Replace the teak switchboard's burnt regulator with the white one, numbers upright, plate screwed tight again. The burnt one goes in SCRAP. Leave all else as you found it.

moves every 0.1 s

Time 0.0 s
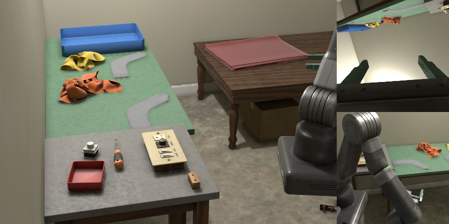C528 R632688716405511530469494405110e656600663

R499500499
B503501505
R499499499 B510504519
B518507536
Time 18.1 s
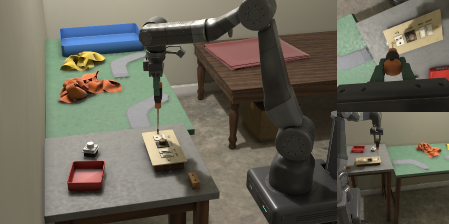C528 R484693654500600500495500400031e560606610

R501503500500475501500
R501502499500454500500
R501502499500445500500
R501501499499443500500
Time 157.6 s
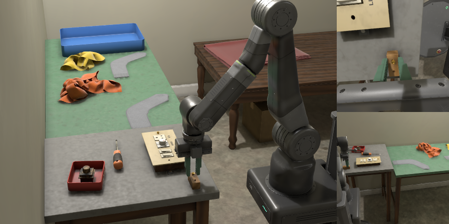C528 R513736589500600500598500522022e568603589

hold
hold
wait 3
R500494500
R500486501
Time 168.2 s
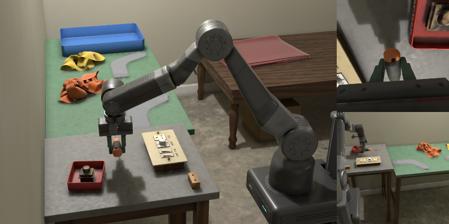C528 R449728615499600508401500489032e529623596

R497467500497512502500
R494477501496519503500
R492485502494525504500
R491490503493529504500
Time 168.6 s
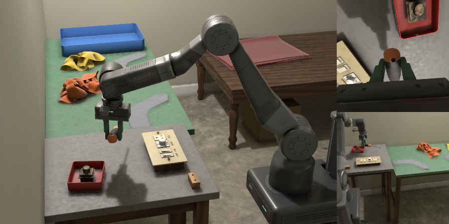C528 R447717616496600502402496517032e532620598

R490492503493530505500
R490492502493529505500
R490491502493529505500
R490491503493530505500
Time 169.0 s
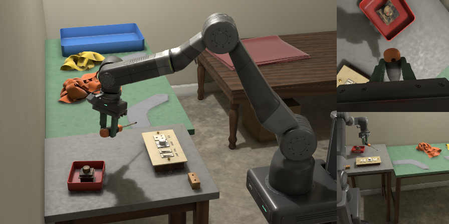C528 R442713617487599495420493559032e533620601

R490491503493530505500
R491492503493530505500
R491493503493529505500
R491495503494527505500
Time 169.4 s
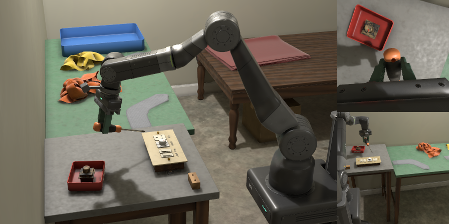C528 R437710619477597492456496589032e534619602

R492505502495521503500
R494516501497515502500
R495527501498508501500
R498531499
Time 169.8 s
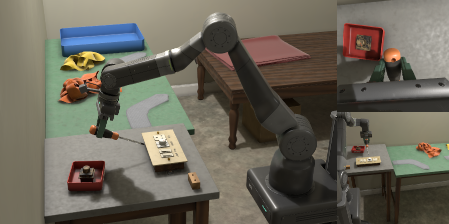C528 R433717619471596493478500598032e531621602

R500521499
R501508499
R501501500
hold
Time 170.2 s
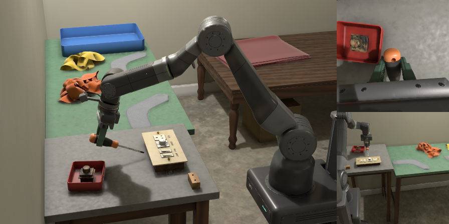C528 R433723619471596493478501598032e529623602

hold
hold
R508498501501501501507
R515498502
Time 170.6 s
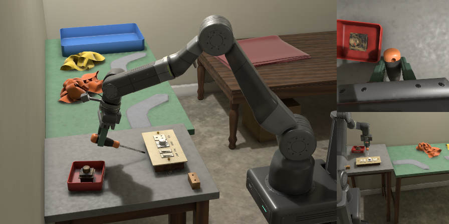C528 R435723620470595494479500598032e530622602

R515495502
R512493503500500498500
R511488502501500497500
R513484503502500495500
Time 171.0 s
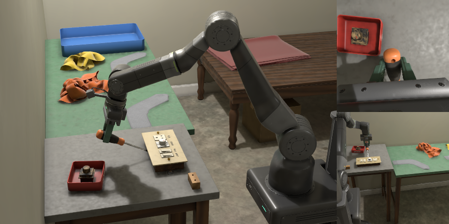C528 R439719620471596494480500598032e534618602

R517481504502499493500
R519479504502499493500
R519479504502500494500
R520479504502500493507
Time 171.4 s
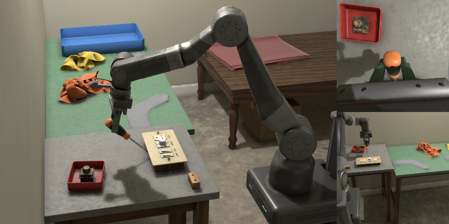C528 R448711622481598497479499598032e540615602

R522480505501500493500
R524480506501500493500
R527482506502500492500
R528485506502500492500
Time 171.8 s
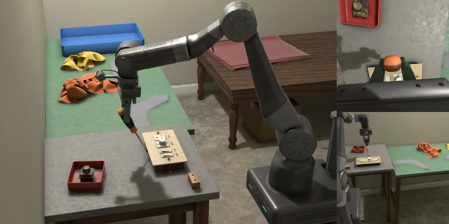C528 R458703625492600499479500598032e546612602

R527489506502500493500
R525491506502500494500
R522494505501500496500
R519496504
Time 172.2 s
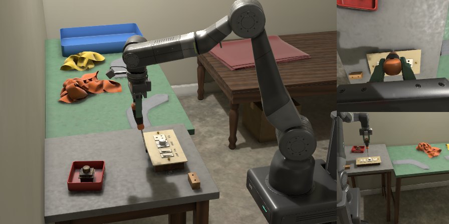C528 R468700627499600500479499598032e552609602

R515498503500500499500
R512498502
R509499501
R507499501
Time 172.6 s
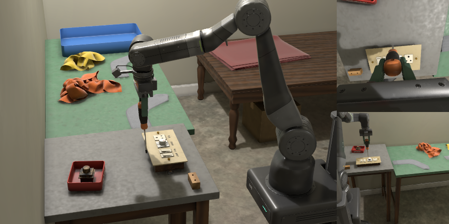C528 R473699628499600500479500598032e556607602

hold
hold
hold
R500495499501500499490
R499490499
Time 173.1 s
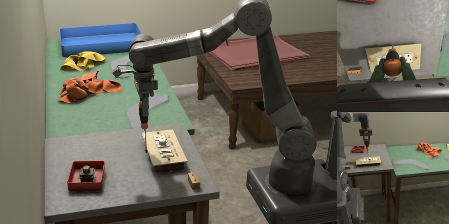C528 R473699628500600501479499598031e556607602

R498483499
R499477499500496500500
R501475501499479500500
R503477504499460500500
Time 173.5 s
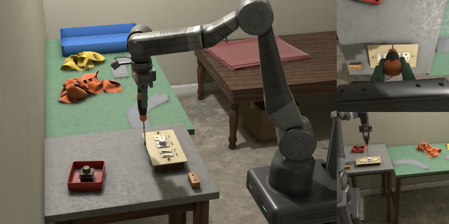C528 R472690628500600500465500594031e558606602

R507484514500452501500
R511492524500451501500
R514497531500450500500
R514499533500450500500
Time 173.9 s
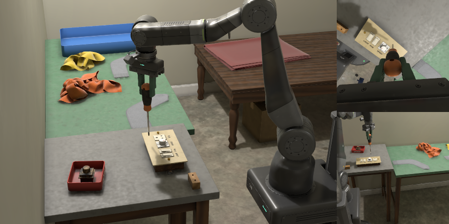C528 R476686637500600500411500545031e561605605

R514499533500450500500
R514500532501450500500
R512502527501450500500
R510504521500450500500
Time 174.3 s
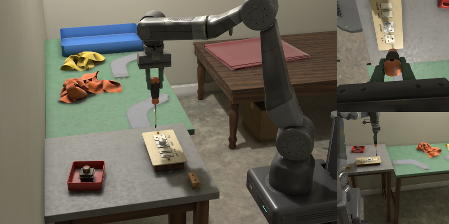C528 R482686651500600499404500470031e562605609

R506509511500450500500
R503512503500453501500
R501507500500471500500
R501501500
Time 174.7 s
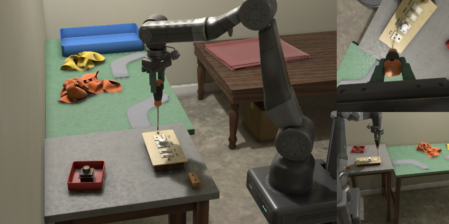C528 R484690654500600499440500420031e561606611

R501499499
R501499499500500501500
hold
hold
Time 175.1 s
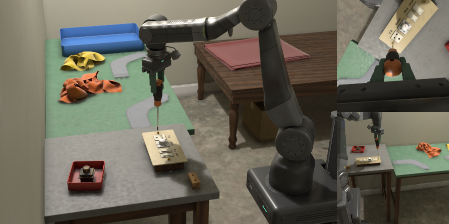C528 R484691654500600499441499419031e561606610

R502502498501500500500
R502504497
R502505498501499500500
R501505499501503500500
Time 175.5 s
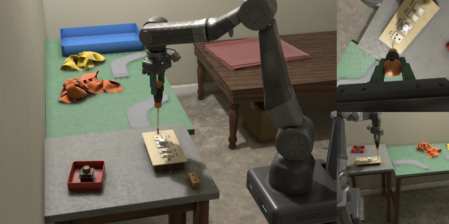C528 R484692654500600500442500419031e561606610

R500504499500524500500
R500503499500546500500
R500503499500556500500
R500503499500558500500
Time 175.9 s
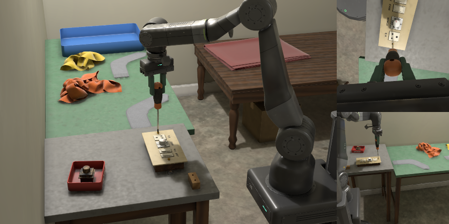C528 R484693654500600500407500464031e561606610

R500503500500558500500
R500503500500557499500
R500503500500557499500
R500503500500558499500
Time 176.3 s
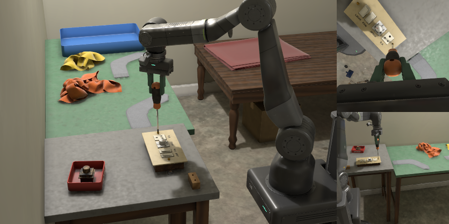C528 R483693654500600500412500548031e560606610

R501503500500558499500
R501503500500558499500
R501503500500558499500
R501503500499558499500
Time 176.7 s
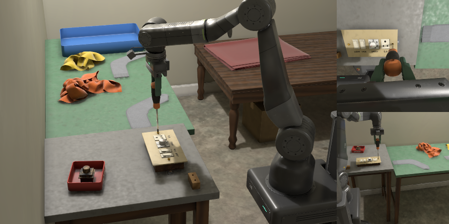C528 R483693654500600500482500598031e560606611

R502503500499558500500
R502503500499557500500
R502503500499557499500
R502503499499558499500
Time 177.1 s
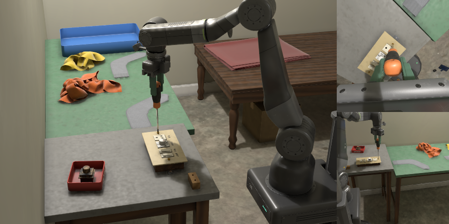C528 R483693655500600500563500577031e560606611

R502503499500558500500
R502503499499558500500
R502502499499558500500
R502502498499557500500
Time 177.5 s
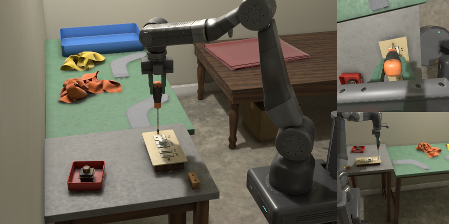C528 R484693655500600500600500500031e560606611

R502502498500557500500
R501502498499558500500
R501502498499558500500
R501502498500558500500
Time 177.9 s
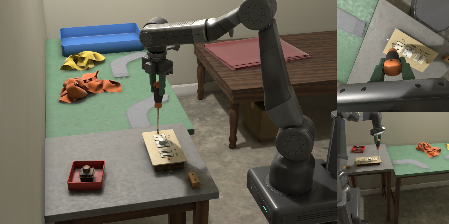C528 R484693655500600500564500423031e561606610

R501502498500558500500
R501502498500553501500
R501502499500533501500
R501502499500512500500
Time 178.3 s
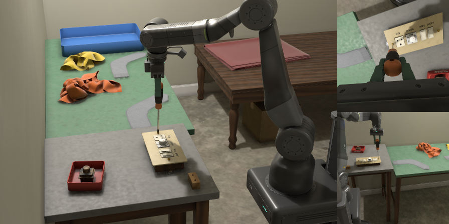C528 R484693654500600500498500400031e561606610

hold
hold
R501498500500498500500
R500495500500493500500
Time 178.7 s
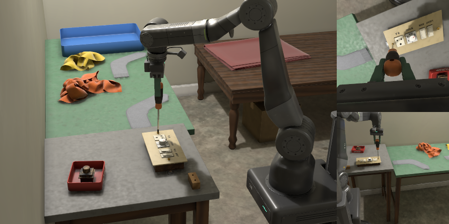C528 R484693654500600500497500400031e561606610

R501494500500474500500
R501497500500454500500
R501499500500445500500
R500499500500444500500
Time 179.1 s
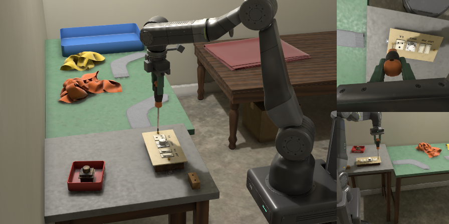C528 R484692654500600500554500416031e561606610

R500499500500444500500
R500499500500444500500
R501499500500444500500
R501499500500444500500
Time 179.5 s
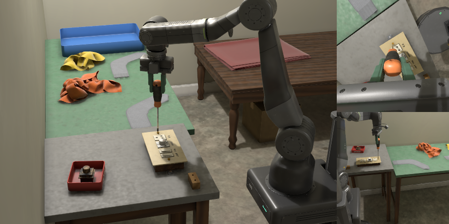C528 R484692655500600500599500486031e561606611

R500499500500444500500
R500499499500444500500
R500499499500444500500
R500499499500444500500
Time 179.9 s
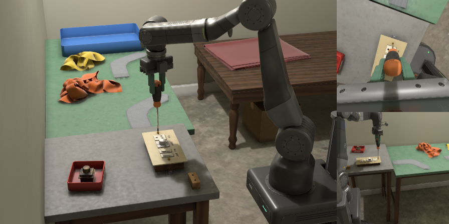C528 R483692655500600500575500566031e560606611

R500499499500444500500
R501499498500443500500
R501499498500443500500
R501499498500444500500
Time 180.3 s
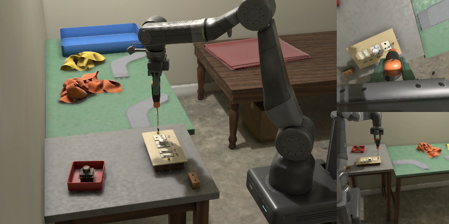C528 R483692654500600499498501600031e560606611

R501499498500444500500
R501499498500444500500
R501499498500444500500
R501500499500444501500
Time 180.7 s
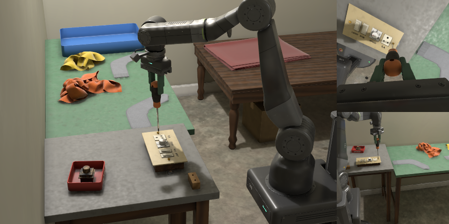C528 R483692654501600500423501564031e560606610

R502500499500444501500
R503499499501447500500
R502502499501467500500
R501504499500493500500
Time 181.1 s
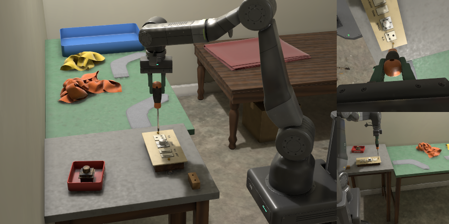C528 R484693654501600501400501498031e560606610

R500504500500523500500
R500504500500546500500
R500504500500555500500
R500504500500558500500
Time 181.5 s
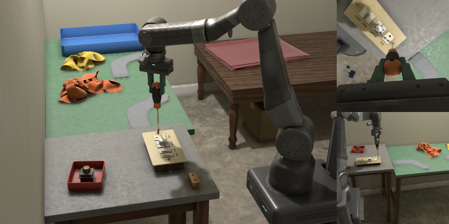C528 R483693654500600500414500551031e560606610

R500504500500558500500
R500504501500558500500
R500504501500558500500
R501504501500558500500
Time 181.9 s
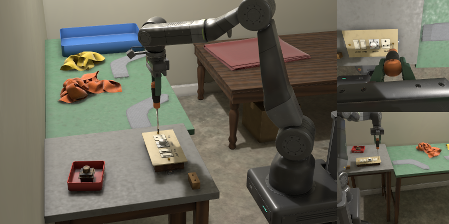C528 R483693654500600500484500599031e560606611

R501504501500558500500
R502505501500558500500
R502504500500558500500
R502504500500558500500
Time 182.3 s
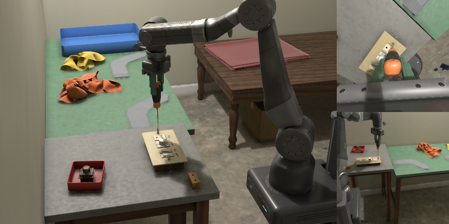C528 R483693655499600499565501576031e560606611

R502504500500558499500
R502504500500558499500
R502504500500558499500
R502504499500558499500
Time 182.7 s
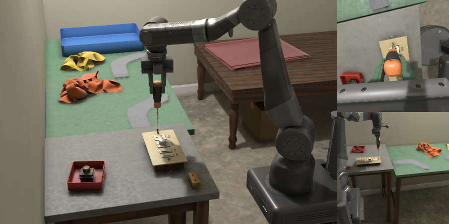C528 R484693655499600500600501499031e561606611

R502504499500558499500
R502504499500558500500
R502504499500558500500
R502504498499558499500
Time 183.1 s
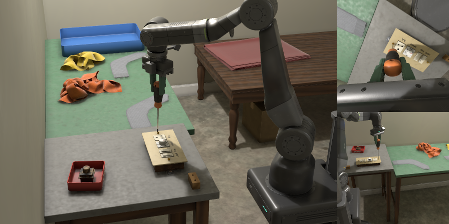C528 R484693654499600501564501423031e561606610

R501504498499558499500
R501504498499554499500
R501504498500534500500
hold
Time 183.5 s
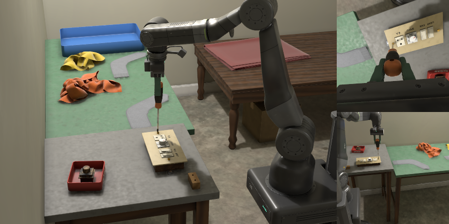C528 R484693654499600501498501400031e561605610

hold
R501504499499501499500
hold
R501504499
hold
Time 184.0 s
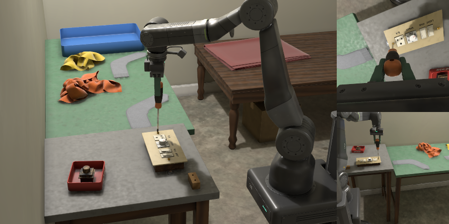C528 R484693654499600501496501400031e561606610

R501501499499499500500
R501498499499494500500
R501497500500475499500
R501497501500454500500
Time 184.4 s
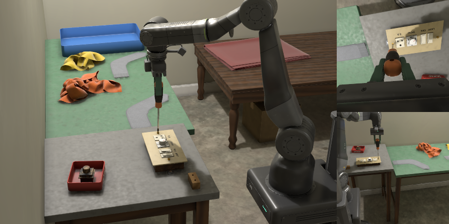C528 R484692654500600500524500403031e561606610

R500498500500445500500
R501498500500444500500
R501499500500444500500
R500499500500444500500
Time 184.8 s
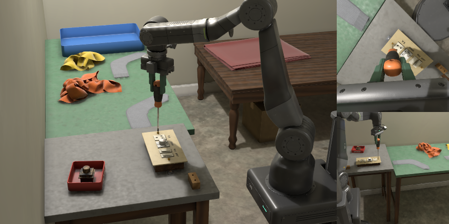C528 R484692655500600500589500455031e561606610

R500499500500444500500
R500500500500444500500
R500500500500444500500
R500499499500444500500
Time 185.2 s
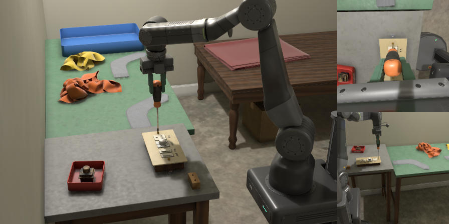C528 R484692655500600500592500539031e560606611

R500499499500444500500
R500499499500444500500
R501499499500444500500
R501499498500443500500
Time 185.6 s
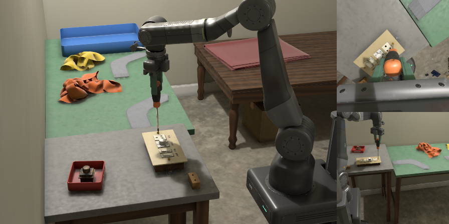C528 R483692655500600499531500595031e560606611

R501499498500443500500
R501499498500444500500
R501499498500444500500
R501499498500444500500
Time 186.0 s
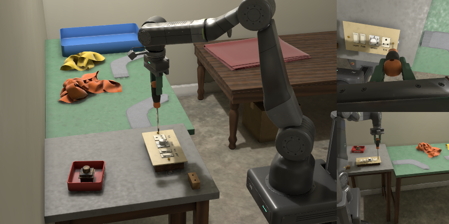C528 R483692654501600500447501585031e560606611

R501499499500444500500
R502499499500444501500
R502499498500444501500
R502500498500447500500
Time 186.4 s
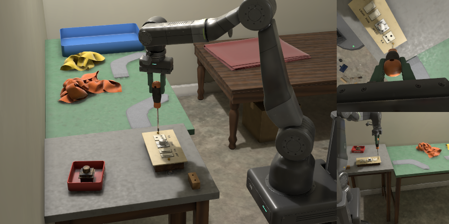C528 R484692654500600500401500516031e560606610

R501502499501467500500
R501505500500493500500
R501504500500523500500
R501502500500546500500
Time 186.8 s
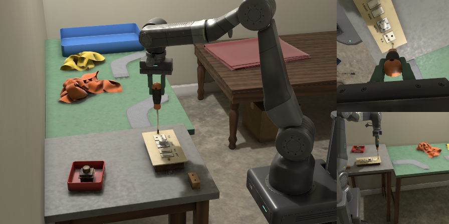C528 R483693654500600500402500522031e560606610

R500501500500555500500
R500501500500557499500
R500502500500557499500
R501502500500557500500
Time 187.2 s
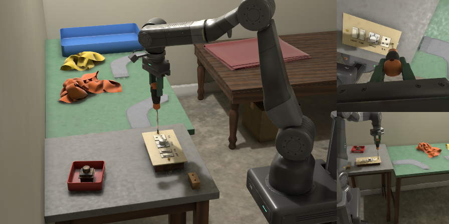C528 R483693654500600500453500588031e560606611

R502502500500558500500
R501501500499558500500
R501502500499558499500
R501502500499557499500
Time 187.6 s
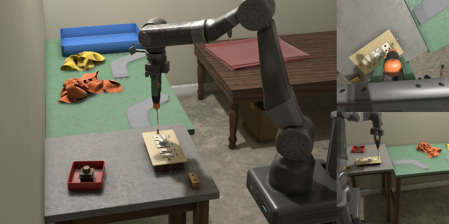C528 R483694655500600500538500593031e560606611

R502501500499557500500
R502501500499558500500
R502501499499558500500
R502502499500557500500
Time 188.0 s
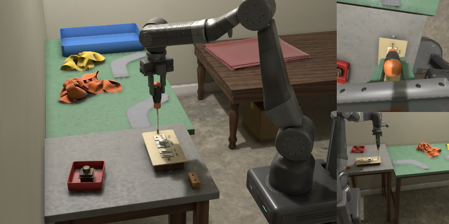C528 R484694655500600500595500531031e560606611

R502501499500557500500
R502501499499558500500
R502501499499558500500
R502501498500558500500
